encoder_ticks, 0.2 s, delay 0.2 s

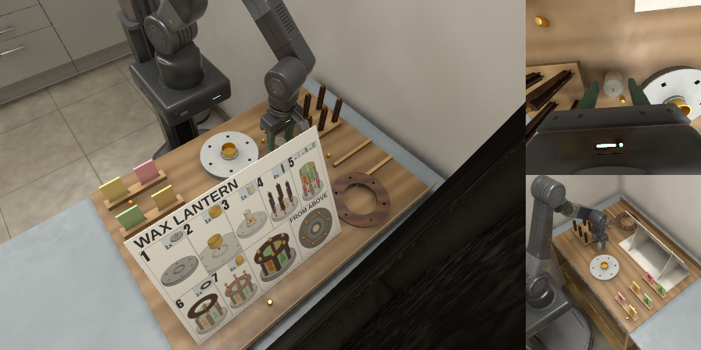R joints -17 40 97 0 43 17, 508 68 54, 0 0 -100, 1 -100 0, 54. Torso joints 462. Base. Camera 944 -339 760, -44 35 -83, 61 79 1
1856,2501,3152,2048,2537,2236,54,462,0,0,2048

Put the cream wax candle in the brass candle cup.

1857,2502,3152,2049,2535,2235,30,462,0,0,2048
